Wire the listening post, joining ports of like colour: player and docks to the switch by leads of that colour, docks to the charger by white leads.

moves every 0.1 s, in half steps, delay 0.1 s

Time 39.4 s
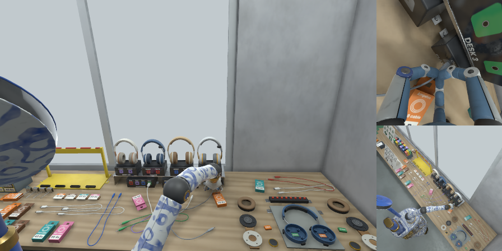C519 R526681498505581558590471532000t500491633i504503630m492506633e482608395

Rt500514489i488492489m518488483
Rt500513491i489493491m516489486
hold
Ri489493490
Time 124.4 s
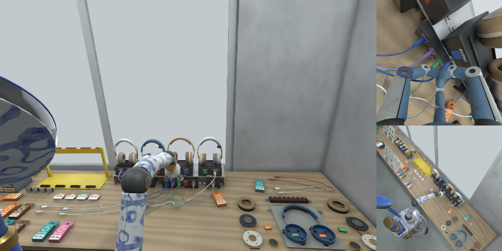C519 R469663499505582557590471534001t500491633i506504630m492506634e450592388

R494494521506500499500
R498498518
R503504510
R506508505
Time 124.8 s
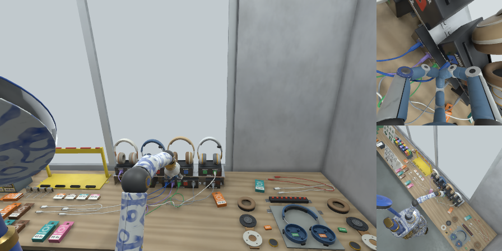C519 R469663503505581559590470533001t500491633i506504630m492506634e450593389

R504506506
R502500506
R499498506
R498498504
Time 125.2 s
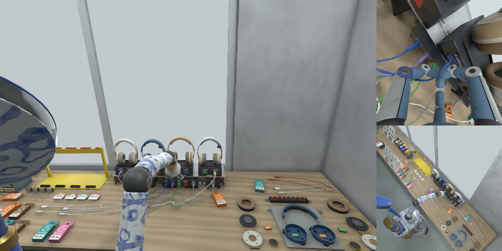C519 R470664504505581559590470533001t500491633i506504630m492506634e450594390

Ri499499499m507494495
Rt500506496i498499499m507494494
Ri497498498m508493494
Rt500508495i495497497m510492492
R500498504t500513490i489494491m516489485
R501498506t500517486i484491485m522486478
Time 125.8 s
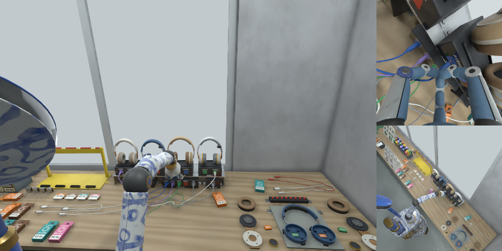C519 R470664504505581559590470533001t500491633i506503630m492506634e450594391

R499500508t500518486
R499500510i484491485
R501500512
R501500512m522485477
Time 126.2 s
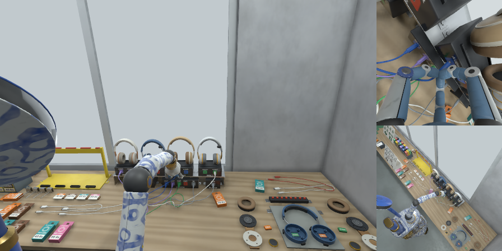C519 R470663505505581559590471533000t500492633i505504630m493507634e450595392

R499502514
R499502516
R501502516
R501502516
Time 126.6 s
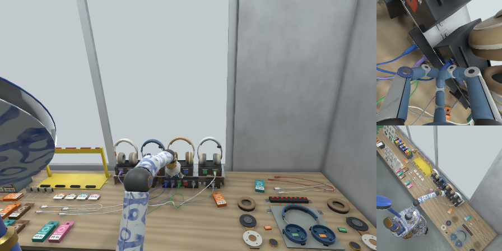C519 R470663506505581559590471533000t500492633i505503630m493507634e450596393

R501502516
hold
R501502512
R501500506
R500500502
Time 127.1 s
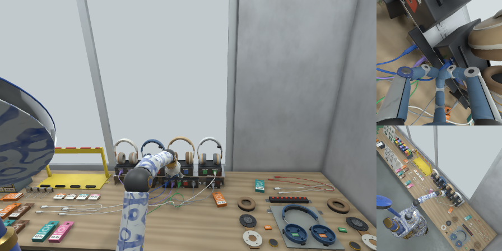C519 R470663506505581559590471533000t500492633i505503630m492506634e450596393

R500500498
R500500498
R500500498
Rt500518485i484490484
hold
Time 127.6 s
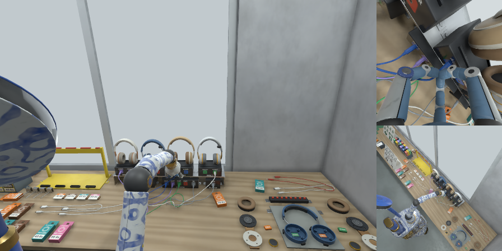C519 R469663506505581559590470533000t500492633i505504630m493507634e450595392

R500500496
R499494486500498500500t500511490i490493490m516488484
R497484470500494500500t500499496i501500498m502496493
R492474447498478500500t500490500i510505502m492501498
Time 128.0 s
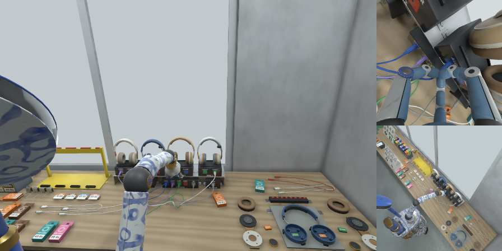C519 R469663505504581559589470534000t500493633i506503630m494507634e450595391

R480466429496460500500t500488501i510506502m490504501
R469470422494442501500
R459474421494430501500t500497500
R454482428494422501500
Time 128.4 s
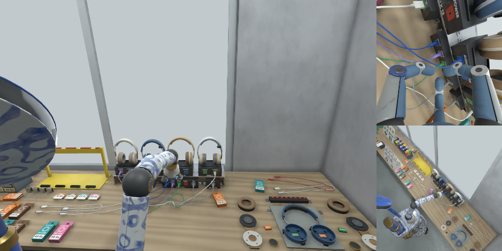C519 R464657490487582556574470560019t500482633i515509632m486509632e454589380

R452488434492420501500
R451496442492422499500
R449500446494422499500
R447502448494422499500
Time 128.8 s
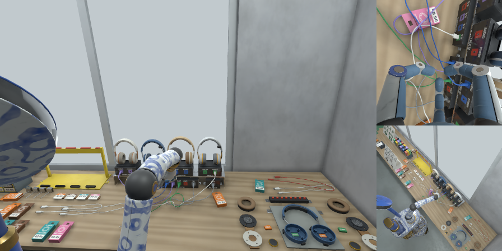C519 R453655476463584539531472591020t500482632i516509632m485509633e458587375

R448506450496422496500
R446510452496422496500
R444512453496424496500
R442516451498424496500
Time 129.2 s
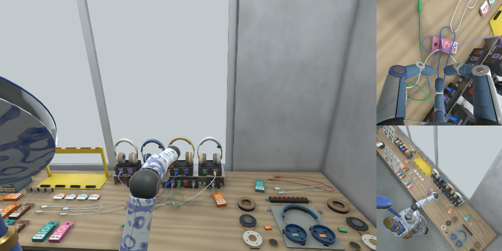C519 R442657465451587512478474594020t500482632i516509632m485509633e460589379

R440522449498422496500
R437534445500422496500
R437542443500426496500
R441548445500440496500
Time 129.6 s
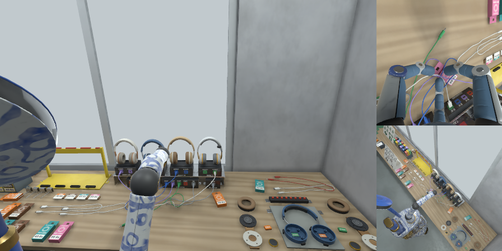C519 R428664452457588483427476564020t500482632i516509632m485509633e458591384

R450554454500454496500
R463552465500474498500
R476542478
R489522489
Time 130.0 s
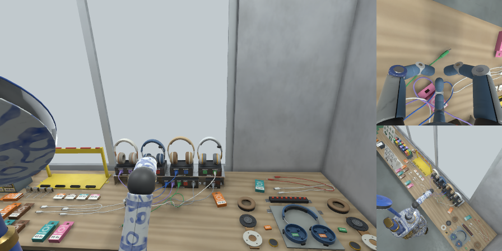C519 R420673444463589474414478546020t500482632i516509632m485509633e456592386

R496508496
hold
hold
R485518493500498500500
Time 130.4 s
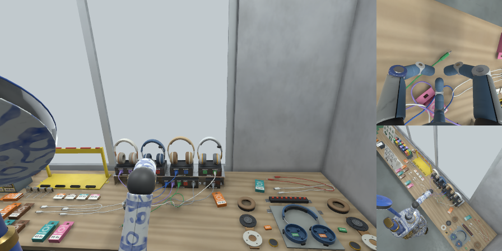C519 R419675444463589474414478547020t500482632i516509632m485509633e455592386

R473538484
R466552479500498502500
R468554481502498502500
R479548486
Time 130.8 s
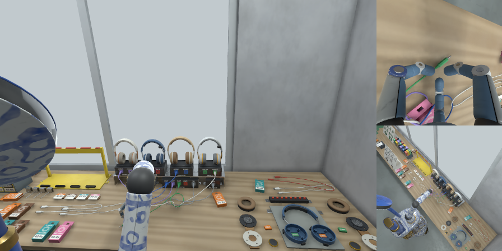C519 R413685440463589474414477545020t500482632i516509632m485509633e454593387

R487538493
R496520496
hold
Rm498500501
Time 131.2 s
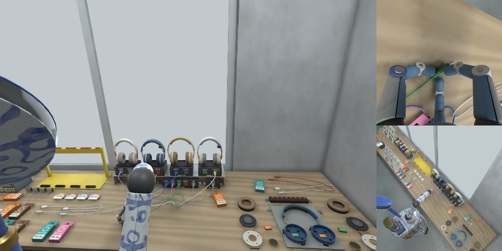C519 R412689439463589474414477545019t500483631i516509632m486509631e454593389

Rt500498503i500500501m497500502
Rt500501502i498499501m500498502
Rt500503502i496498501m502497502
Rt500503501m503497501
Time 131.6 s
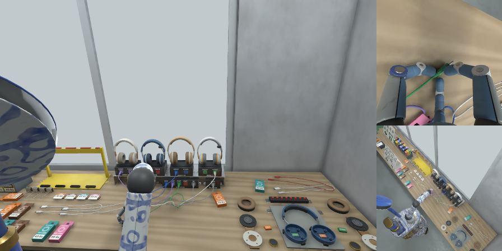C519 R411689439463589474414477545016t500485632i515509632m487508632e454593389

R500508500t500503501i496498501m503497501
Rt500504501i496498501m503498501
hold
Rt500498500m501499500
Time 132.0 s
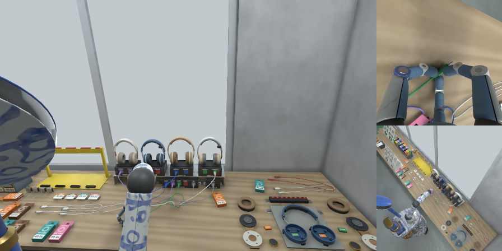C519 R411689439463589474414477545011t500488633i514509632m490506633e454593389

Ri496497500m500499499
hold
hold
Rt500502499i497498499m503498498
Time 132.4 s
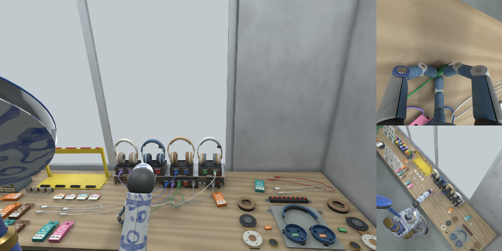C519 R411689439462589474414477545012t500486632i514508632m490506632e454593389

Rt500503499i495497498m505497497
hold
R502500500t500503499i495497498m505497497
R502490500t500503498m505496496
R500482500t500504498m506495496
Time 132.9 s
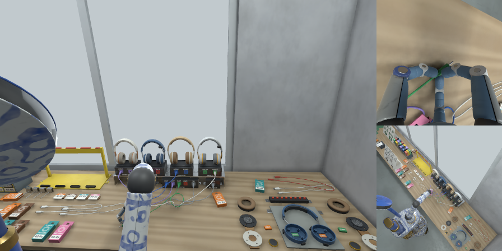C519 R411689439463589474414477545007t500488632i511506629m491506632e454593389

R500478502i499500501
R500476500i498499499m505496496
R502472500t500504498i497499499m506496496
R500466500
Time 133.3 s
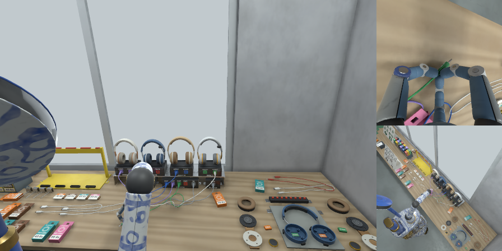C519 R411685439463589474414477545005t500489631i510506630m492505632e454592387

R500466502
R500478500
hold
hold
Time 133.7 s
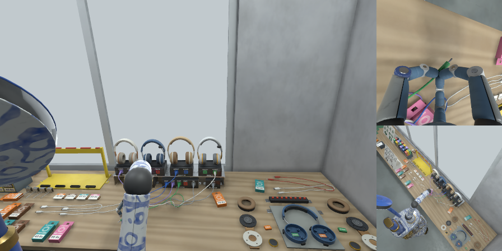C519 R411679439463589474414477545003t500489632i508505628m493506632e453591384

hold
R511482493
R529464484498504500500i500499501
R555456465498516502500i500500501m505496496
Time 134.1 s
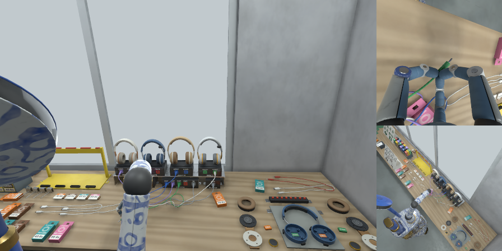C519 R413677438463589474414477545003t500489632i508505628m493506632e453590383

R578462453498528502500t500503499
R598470446498538504500t500504498i499500500m505495495
R604476447496544504500i498499500m506494495
R610480449497550506500t500504498
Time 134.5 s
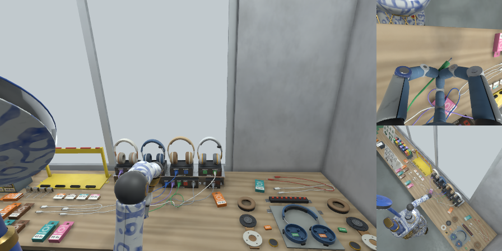C519 R429670429456588482426476563002t500490632i508504629m493506633e453584368

R610482451497554506500
R615484458497558506500t500505498m507494495
R617486464497562506500
R618488474499566506500
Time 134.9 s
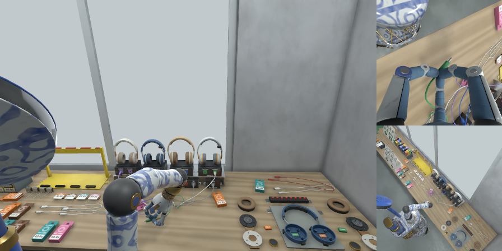C519 R452666420448585501458474587002t500490632i507504630m493506633e451581355

R619488482501568506500t500505497i497499499
R618488496501568506500
R615488512500570504500
R607488535500570500500
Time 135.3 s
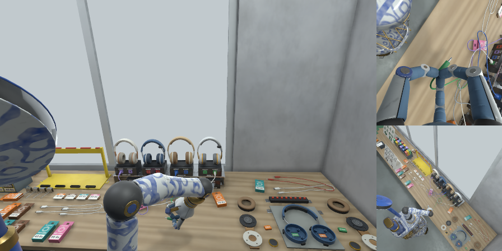C519 R476663419450582527505472596001t500490633i507504630m493506634e453581352

R597490556500570498500
R585490577500570498500
R570490590500568496500
R555494602500564496500
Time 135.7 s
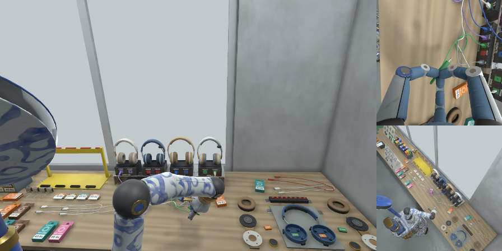C519 R496661431468582547550473582001t500490633i507504630m493506634e457582354

R545496611502562496500
R536498615502558496500
R528500616502554496500
R524502620502548496500e525518556
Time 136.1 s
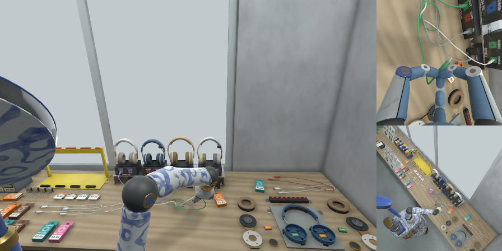C519 R507660454492583555580473554001t500490633i507504630m493506634e461583361

R520506621502542498500e524526568
R516508621502530498500e523534578
R510508618502516496500
R509510608502508496500
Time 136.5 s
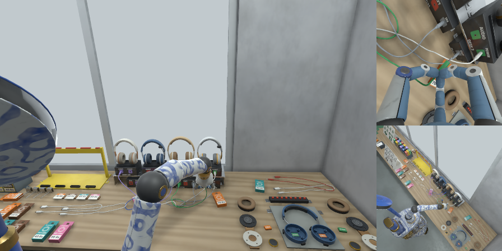C519 R512661477506584555591472532001t500490633i507504630m493506634e466589375

R504510590
R500508568
R498506550
R498504528i498499499
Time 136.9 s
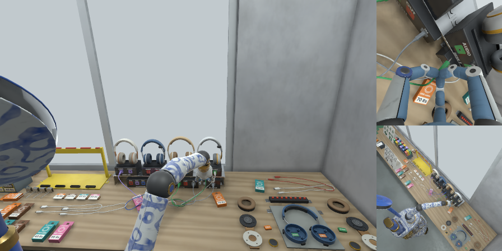C519 R514663494508583555591472529001t500490633i507504630m493506634e470598389

Rt500504498i499500500m506494496
hold
hold
R499494510510500499500
